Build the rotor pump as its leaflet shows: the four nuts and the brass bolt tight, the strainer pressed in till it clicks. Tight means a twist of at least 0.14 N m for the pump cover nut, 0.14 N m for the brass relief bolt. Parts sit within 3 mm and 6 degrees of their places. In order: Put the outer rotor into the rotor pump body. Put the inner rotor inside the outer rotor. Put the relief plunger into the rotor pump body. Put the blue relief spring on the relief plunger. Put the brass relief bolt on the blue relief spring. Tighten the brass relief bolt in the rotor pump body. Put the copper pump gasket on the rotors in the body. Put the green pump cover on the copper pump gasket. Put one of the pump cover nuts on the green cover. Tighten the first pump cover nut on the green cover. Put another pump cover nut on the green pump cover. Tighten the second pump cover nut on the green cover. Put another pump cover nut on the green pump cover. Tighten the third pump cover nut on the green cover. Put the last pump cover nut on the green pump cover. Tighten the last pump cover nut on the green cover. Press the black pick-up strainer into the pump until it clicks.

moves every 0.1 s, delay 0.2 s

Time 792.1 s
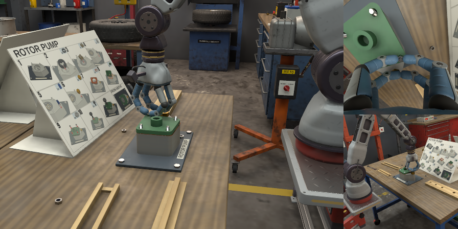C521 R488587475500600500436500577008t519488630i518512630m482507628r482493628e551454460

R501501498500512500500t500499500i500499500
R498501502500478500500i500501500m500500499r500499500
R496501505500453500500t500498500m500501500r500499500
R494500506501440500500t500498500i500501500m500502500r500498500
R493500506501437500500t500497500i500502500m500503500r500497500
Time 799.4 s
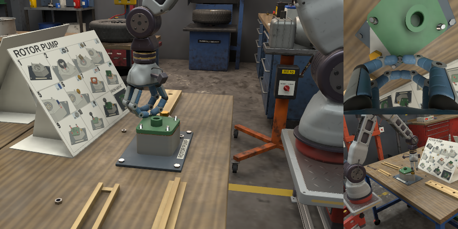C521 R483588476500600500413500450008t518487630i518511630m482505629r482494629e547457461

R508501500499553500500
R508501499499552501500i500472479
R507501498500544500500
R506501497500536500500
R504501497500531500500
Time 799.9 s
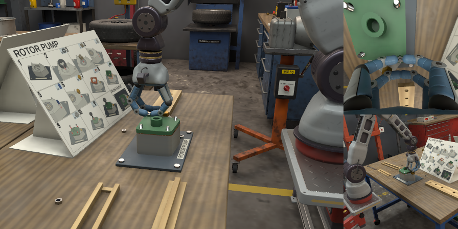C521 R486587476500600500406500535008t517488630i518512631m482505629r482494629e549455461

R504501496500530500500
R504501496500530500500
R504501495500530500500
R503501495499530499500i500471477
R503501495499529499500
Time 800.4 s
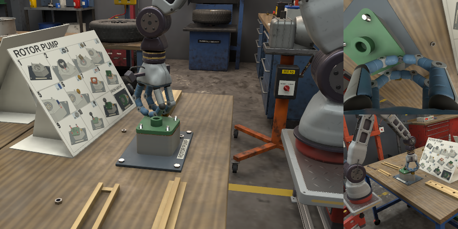C521 R488587475499600500438499578008t517488631i518512631m482505629r482494629e551454460

R502501495500529500500
R502502494500528500500
R502502496500519500500
R502502497t501514490i499476483m500481486r500519487
Rt500505497i500490495m500492496r500507496
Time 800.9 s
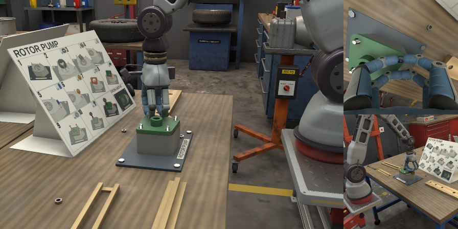C521 R489587473499600500480499598009t517488631i518513632m482505629r482494629e551454459

R502501499t500499500i500499500m500499500r500501500
Ri500500501m500501500r500499500
R502500499t500498500i500501500
Rt500498500m500500499r500500499
Rt500497500i500503499m500502499r500498499
Rt500497500i500504499m500503499r500497499
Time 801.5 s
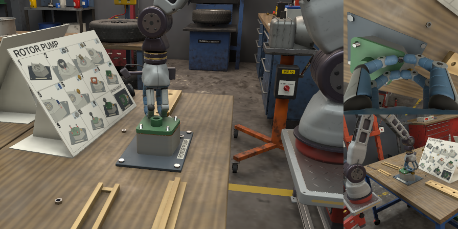C521 R489587473500600500481500598012t517487631i518514632m482506630r482492630e552454459

Rr500497500
Rm500502500
Rt500501500i500498500m500505501r500496501
R500500500500499500500t501501500m500505501r500496501
R499500501500492500500t501501500i500497499r500497501
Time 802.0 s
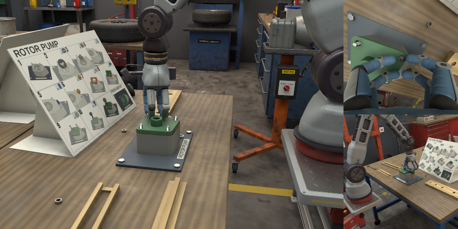C521 R489587473500600500480500598018t517484631i518517631m482511630r482488629e552454459

R499500503500483500500m500502501r500498501
R498500505500472499500
R498501505500468499500t500503500i500498500m500499501r500501501
R498501503500477500500t500506500i500495500m500495500r500504500
R500501501500490500500i500495500r500505500
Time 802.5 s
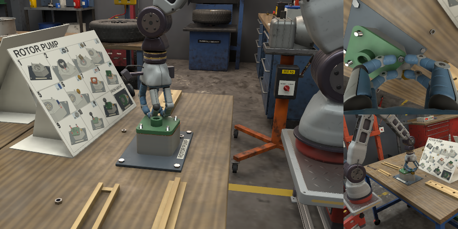C521 R489587474501600500449500586014t518485631i518515631m482514630r482486630e551454460

R500501500t500501500i500500499m500495500r500505500
R500501500500500500500t500498499i500501499m500495500r500505500
Rm500495500r500505500
Rt500499500i500499500m500500499r500501500
Rt500508496i500488494m500491493r500509493
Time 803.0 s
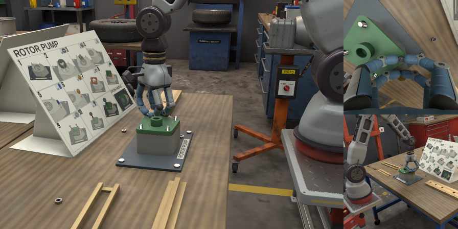C521 R488588475500600500441500581012t518487630i518515630m482507631r482493631e551454460

Rt500514492i500480487m500482486r500518486
Rt500514492i500479486m500481486r500519486
Ri500479486m500481487
Ri500478486
R500501500500502500500
R501501499500512500500t500513491
R502501497500523500500t500515489i500476483m500479484r500521484
R502501496500530500500t500517488i500474481m500477482r500523482
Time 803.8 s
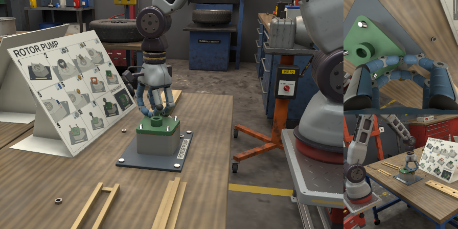C521 R488588474500600500443500582007t518490630i518513630m482505629r482494629e551454460

R502501495499531500500t500518487i500472479m500477481r500524481
R502501495499531500500
R503501495500530499500
R503501497500520499500
R504502498500509499500t501514490i500477485m500481487r500519487
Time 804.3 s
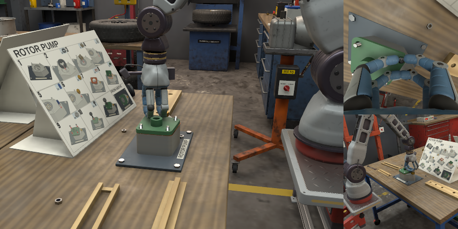C521 R488587472499600500489500599009t518489631i518514631m482505629r482494629e551454459

R505501499t500504497i500491496m500493496r500507496
Rt500499500i500500501m500499500r500501500
R505500499t500498500i500501500m500501500r500499500
Rt500498500
Rt500498500i500501499m500500499r500500499
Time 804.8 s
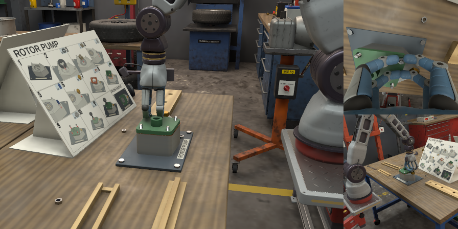C521 R489587472500600500502500600009t518489631i518514632m482505629r482493630e551454459

Rt499497500i500503499m500502499r500498499
R500500500t500496500i500504499m500503499r500497499
Rt500497500i500504500m500503500r500497500
Rt500499500i500501500m500505501r500495501
Ri500498500m500505501
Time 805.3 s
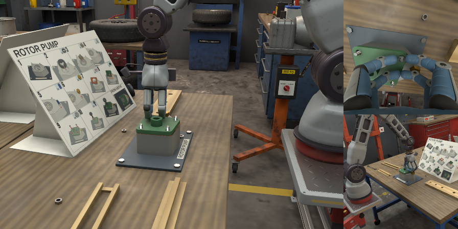C521 R489587472500600500502500600019t518484631i518519631m482509629r482490629e551454459

R501498500i500498500m500506501r500496501
R508487501500499500500t501498500i500499500m500505501r500496501
R519477502500498500500m500504501
R536480504500496501500
R549494506500494500500
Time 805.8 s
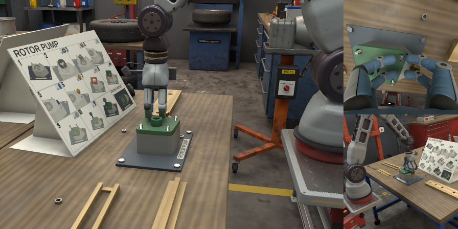C521 R491584472500600500501500600019t518483631i518518631m482516630r482485630e557451458

R553507507500494500500r500499500
R547516506500495500500
R532524503500497500500
R517531502500498499500
R505535501
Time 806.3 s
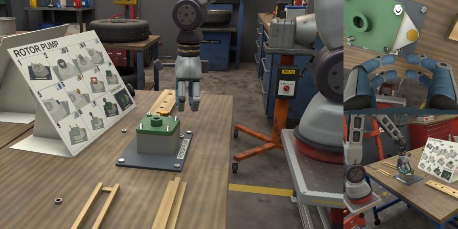C521 R514585475499600500493500600020t519482631i518518631m482517630r482483630e569447458

R501533500
R500521500
R500508500
hold
hold
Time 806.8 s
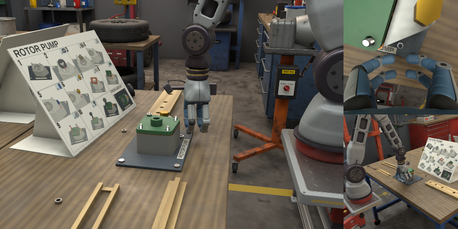C521 R517599475500600500491500600020t519482631i518518631m482517630r482483630e558451462

hold
R491500499500496500500
R484502498500493500500
R486507499
R495511500
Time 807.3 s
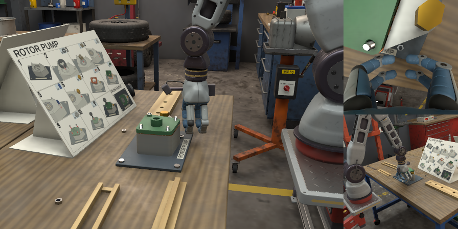C521 R513599475500600500485500599020t519482631i518518631m482517630r482483630e556452462

R499514500
R500514500t500502500i500498500m500498500r500502500
R500509500t500505500i500495500m500495500r500505500
R500503500500499500500t500505500i500495500
Rt500504500i500495500m500496501r500505500
